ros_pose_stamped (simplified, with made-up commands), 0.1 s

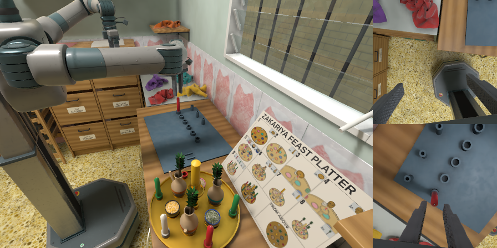R 681 -38 157, 0 0 -100, -96 -26 0, 34. L 415 198 325, 0 0 -100, 0 -100 0, 128. Base. Camera 204 -938 633, 42 70 -57, 86 -51 0
right_pose: {position: {x: 0.6808, y: -0.0383, z: 0.1574}, orientation: {x: 0.795, y: -0.607, z: 0.001, w: 0.000}}
right_gripper: {position: 0.0336}
left_pose: {position: {x: 0.4154, y: 0.1977, z: 0.3252}, orientation: {x: -1.000, y: -0.001, z: 0.000, w: 0.000}}
left_gripper: {position: 0.1280}
base: {forward: 0.0000, left: 0.0000, turn_left: 0.000}

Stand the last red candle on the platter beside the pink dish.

right_pose: {position: {x: 0.6815, y: -0.0356, z: 0.1573}, orientation: {x: 0.795, y: -0.607, z: 0.001, w: -0.001}}
left_pose: {position: {x: 0.4155, y: 0.1975, z: 0.3251}, orientation: {x: -1.000, y: -0.001, z: 0.001, w: 0.000}}
base: {forward: 0.0002, left: 0.0001, turn_left: 0.000}
